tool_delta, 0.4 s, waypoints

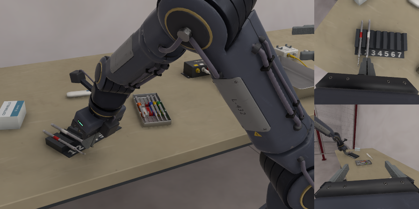R 374 259 854, -98 13 15, 12 -25 96, 110. L -148 464 686, -35 89 28, 63 0 78, 1. Camera 1349, 1 46 89, 100 -3 0

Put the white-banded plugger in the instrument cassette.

R500500499500500500500 L506551480491498519499
